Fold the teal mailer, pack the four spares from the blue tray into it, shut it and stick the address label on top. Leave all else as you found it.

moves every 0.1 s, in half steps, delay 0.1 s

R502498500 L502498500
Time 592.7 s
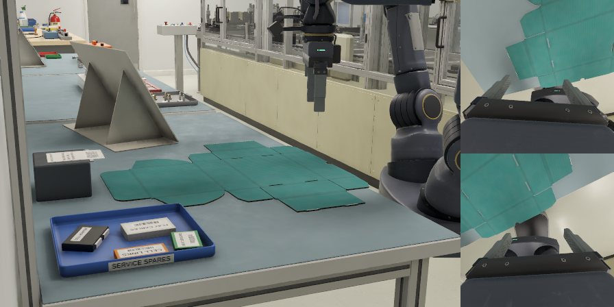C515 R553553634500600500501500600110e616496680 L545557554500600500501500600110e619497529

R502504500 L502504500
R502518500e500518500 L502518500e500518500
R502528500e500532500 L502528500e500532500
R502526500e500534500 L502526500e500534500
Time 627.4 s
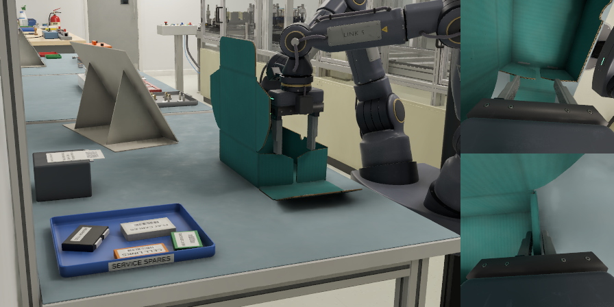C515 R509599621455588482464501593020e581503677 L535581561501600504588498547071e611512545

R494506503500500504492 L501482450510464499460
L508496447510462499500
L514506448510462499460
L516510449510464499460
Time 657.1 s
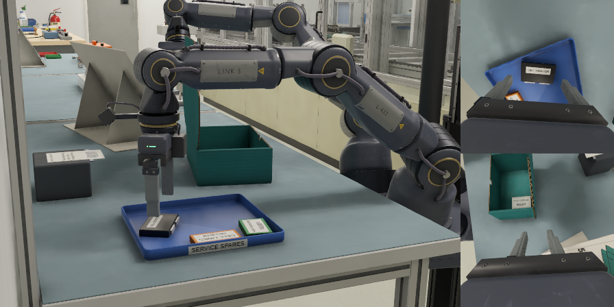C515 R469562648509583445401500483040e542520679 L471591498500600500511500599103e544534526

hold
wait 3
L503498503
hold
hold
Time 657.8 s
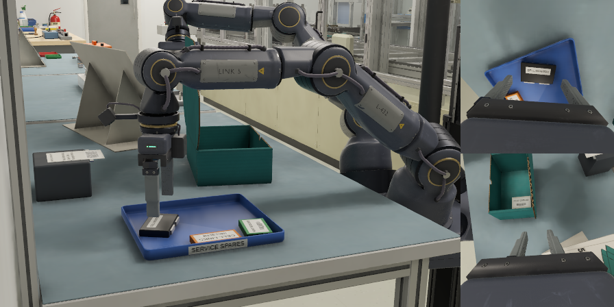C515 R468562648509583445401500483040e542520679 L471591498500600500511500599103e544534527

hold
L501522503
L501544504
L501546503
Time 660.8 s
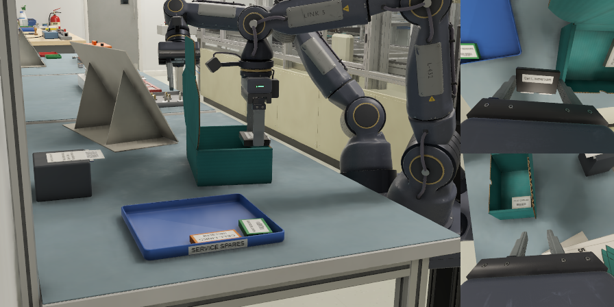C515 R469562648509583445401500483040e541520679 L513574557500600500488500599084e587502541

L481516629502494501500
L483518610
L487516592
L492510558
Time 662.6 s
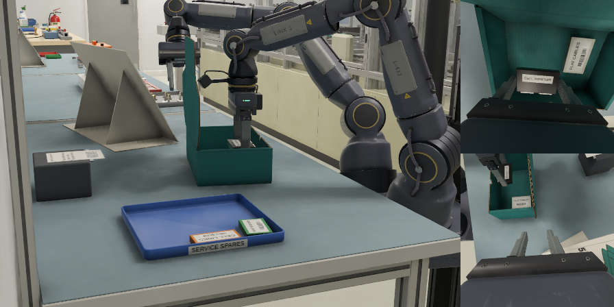C515 R468562648509583445401500483040e541520679 L507591589500600500484500599084e574505557

L503560499
L503536499500500500511
L503516499
L503504499
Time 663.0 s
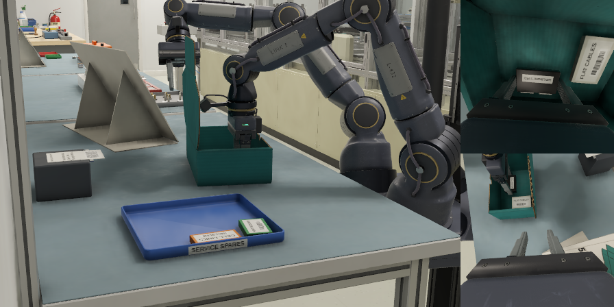C515 R469562648509583445401500483040e542519679 L507601589500600500484500599084e571507559

hold
hold
hold
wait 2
L503464499
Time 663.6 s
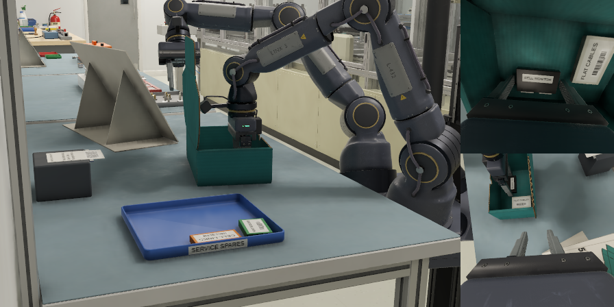C515 R469562648509583445401500483040e542520679 L508601589500600500484500599095e571507559

L501428498
L501404498
L503396490
L508408463
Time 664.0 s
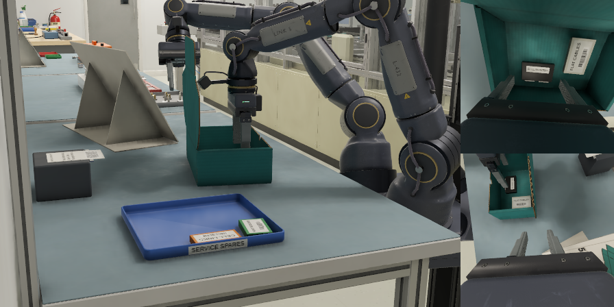C515 R469562648509583445401500483040e542520679 L508582588500600500484500599095e577504555

L514434431
L517466402
L520492389500502500500
L520502387500516500500
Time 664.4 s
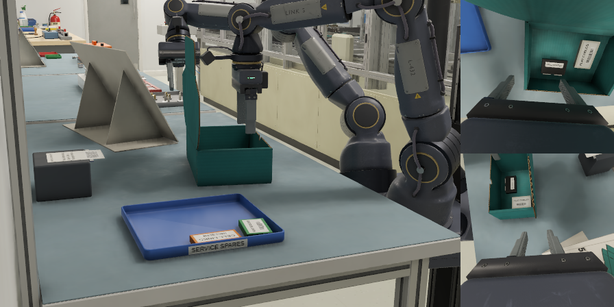C515 R469562648509583445401500483040e541520679 L511573569500600500485500599095e584502544

L521504385500530500487
L520506387498542499500
L516506385498550499500
L503508387500552500500
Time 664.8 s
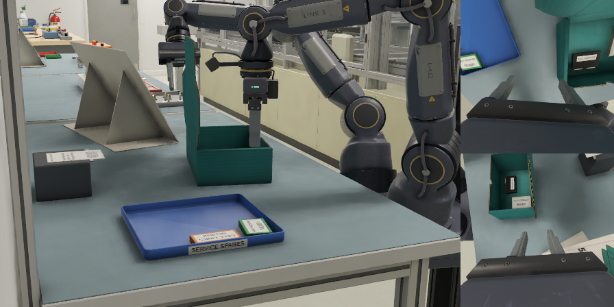C515 R469562648509583445401500483040e541520679 L514574543500600500515500599082e591502534

L490510387500552500500
L476510387499554502500
L465510390497554501500
L461512395498554499500
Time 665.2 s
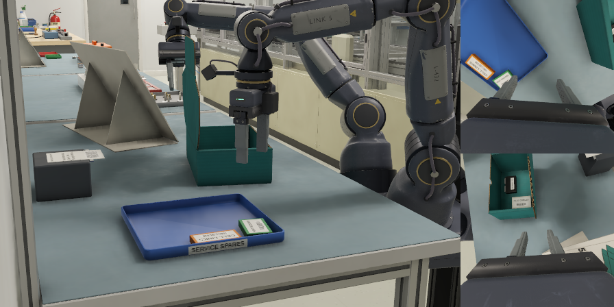C515 R469562648509583445401500484040e541520679 L509577519500600500553500585082e586505530

L460512397500554500500e435526485
L459512392499554502500
L459514394499554502500
L460520398499552502500
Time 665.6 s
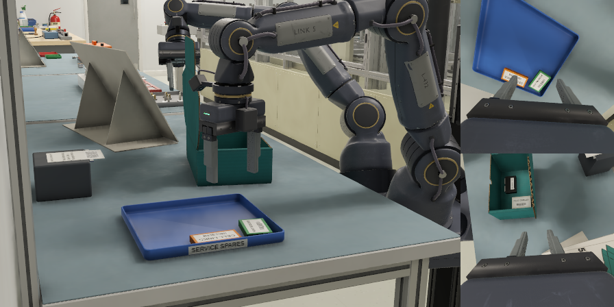C515 R469562648509583445401500484040e542519679 L500580495500600501582499557082e572512525

L463528408497548501500
L478542444497532501500
L492552480499516502500
L499536497
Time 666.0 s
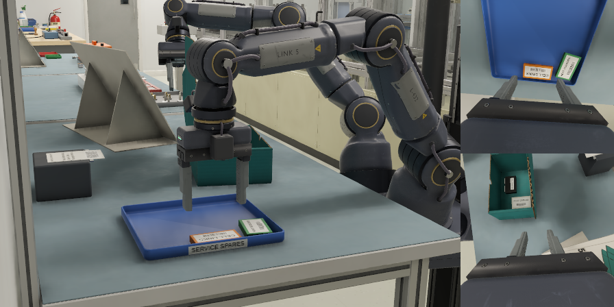C515 R469562648509583445401500484040e542519679 L495590482500600500594500534082e563520518

L499514502
L501502503
hold
hold
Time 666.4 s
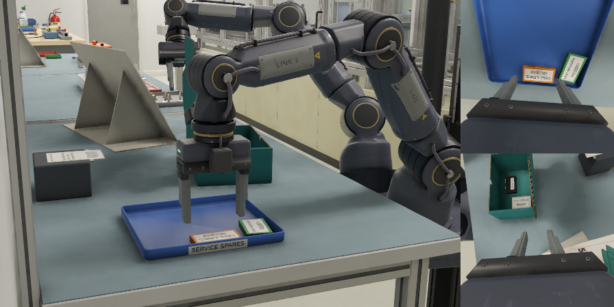C515 R469562648509583445401500483040e542519679 L494591482500600500594500534082e563520518

hold
hold
L501498503
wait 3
L487522496500500500514
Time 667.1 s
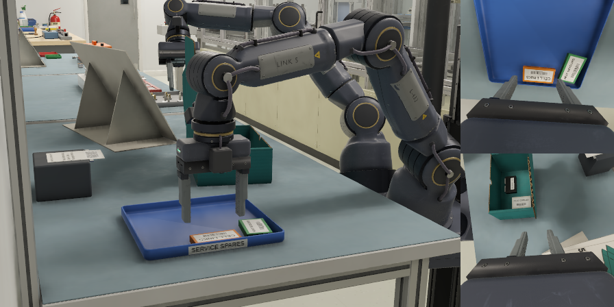C515 R469562648509583445401500483040e542519679 L494591482500600500594500534082e563520518

L474544489
L482540492
L494524498500502500500
L498510499
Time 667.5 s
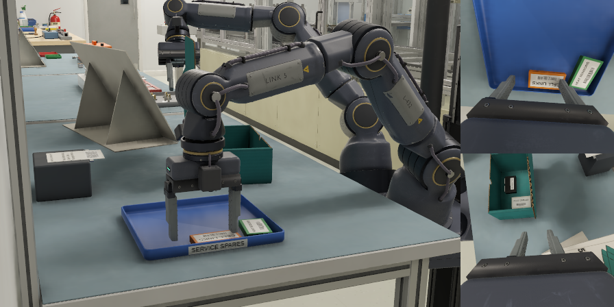C515 R469562648509583445401500483040e542519679 L490599481500600500594500534096e558525517

L497502497
L493500496
L490500497
L490500497
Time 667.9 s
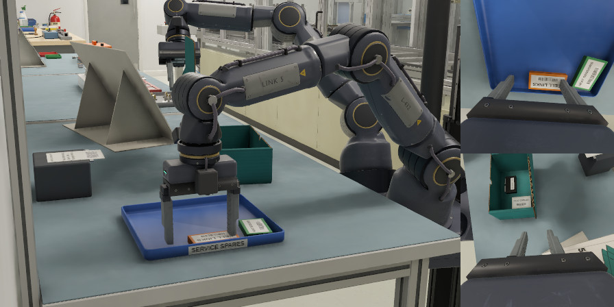C515 R469562648509583445401500483040e542519679 L489599480501600500594499534096e557527516

L492500498
L496492499
L502482501
L517472512
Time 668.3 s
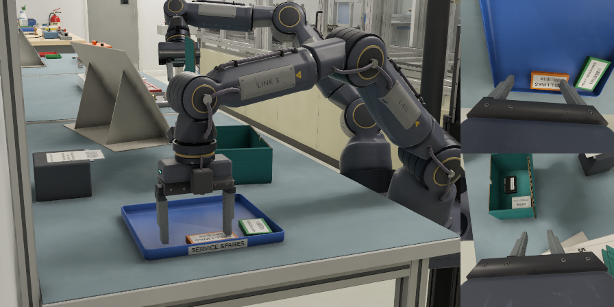C515 R468562648509583445401500483040e542519679 L487597480500600500594500534096e556527516

L531472523
L525480519
L512490508
hold
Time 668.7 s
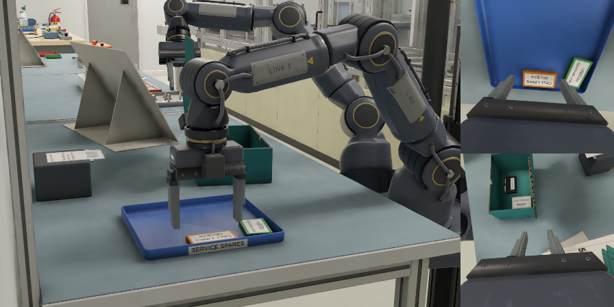C515 R469562648509583445401500483040e542519679 L492593483500600500594500533096e561522518

hold
hold
L508502501500500500495
L514508502
L510514501
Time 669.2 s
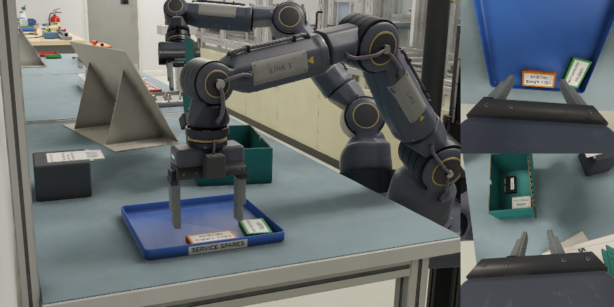C515 R469562648509583445401500483040e542519679 L493594483500600500594500533096e562521518

L504520501
L502528501
L502530501
L502520501
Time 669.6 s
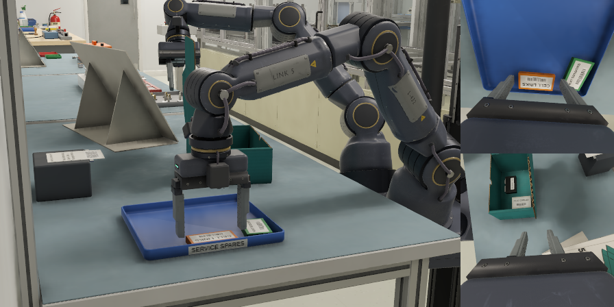C515 R469562648509583445401500483040e542519679 L493599483500600500594500534096e561522518

L502508501
L502500501499500502478
hold
L502498501500500500500
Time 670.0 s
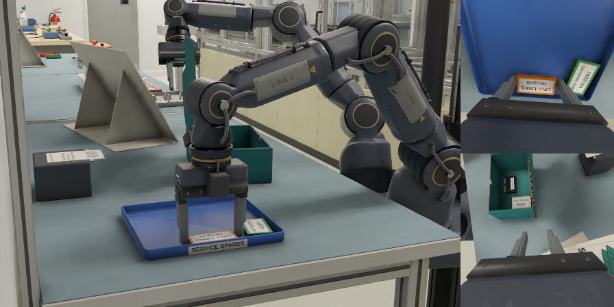C515 R469562648509583445401500483040e542519679 L494601483500600500594500534079e561522517

hold
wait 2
L502470501
L503440503500496500500
L507412517500482500500
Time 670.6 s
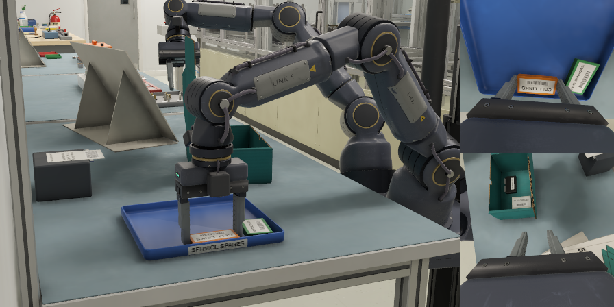C515 R468562648509583445401500483040e542519679 L493597483500600500594500534079e563521518

L515402537500468500500
L530424571500458500500
L542458602500452500500
L548478617501452498500
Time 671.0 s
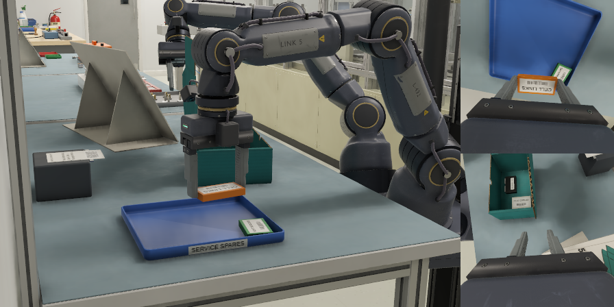C515 R469562648509583445401500483040e542519679 L498580495500600500582500557079e573511526

L548482617501452498500
L548484617500450500500
L545484614500452500500
L537484619503452499500
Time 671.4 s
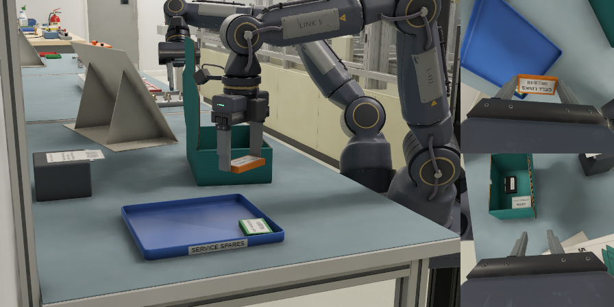C515 R469562648509583445401500483040e541520679 L508576520499600499555501583079e587504532

L527486624503450499500
L510490625500450500500e501492534
L495492625500450500500
L486498626502450501500
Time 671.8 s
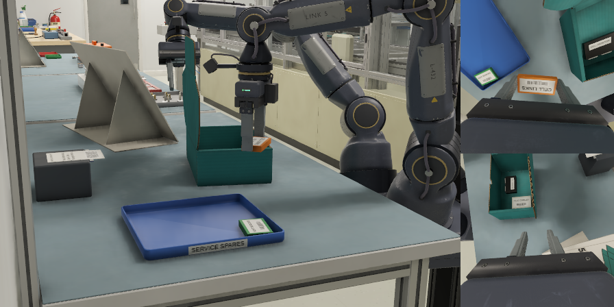C515 R469562648509583445401500483040e541520679 L512574547500600499521501598079e588502538

L482504625502452501500
L481512622502462501500
R503498499 L483518616500472500500
L487518599500486500500
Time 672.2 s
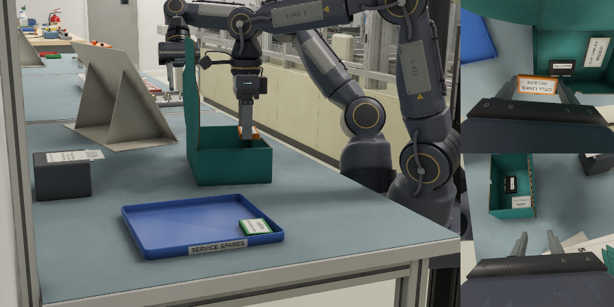C515 R469562648509583445401500483040e541520679 L508576575500600500488500599079e580503551

L490514577502496501500
L495506541
hold
hold
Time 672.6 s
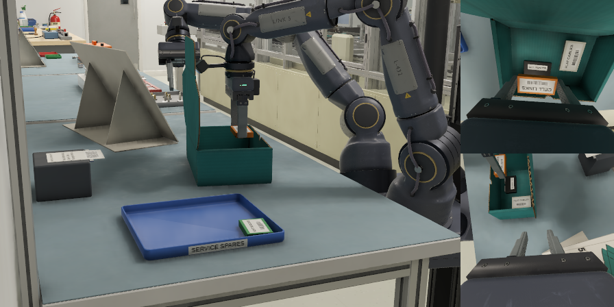C515 R469562648509583445401500483040e542520679 L506579589500600500484500599079e576504557

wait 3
L501498496
hold
L501498496
hold
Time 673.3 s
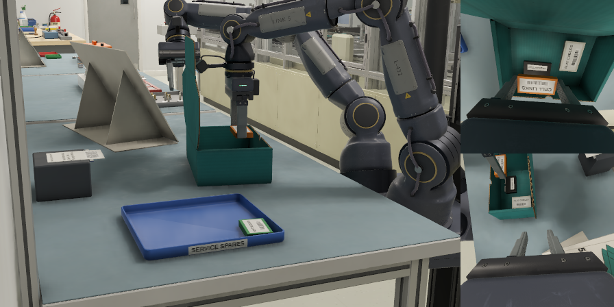C515 R469562648509583445401500483040e542520679 L506579588500600500484500599079e576504556

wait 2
L503530499
L503560499
L503572499
L504568499
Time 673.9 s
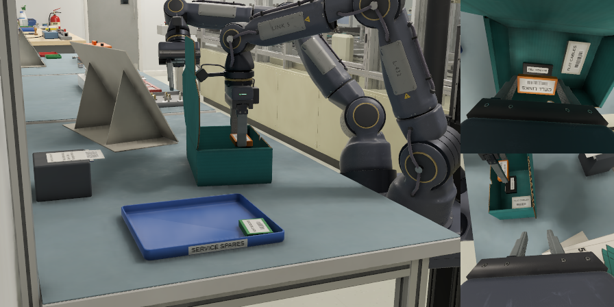C515 R469562648509583445401500483040e541520679 L506587588500600500484500599079e573505557

L504550499
L503528499500500500511
L503516499e496502511
hold
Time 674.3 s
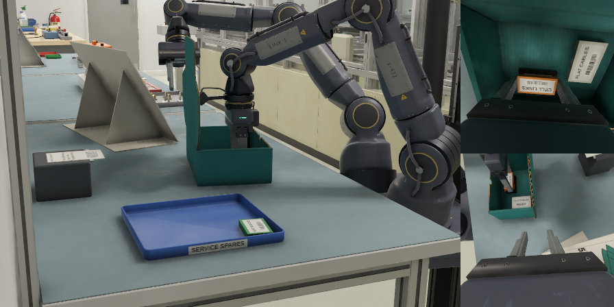C515 R469562648509583445401500483040e542520679 L506598588501600500484500599079e571507559

hold
hold
hold
hold
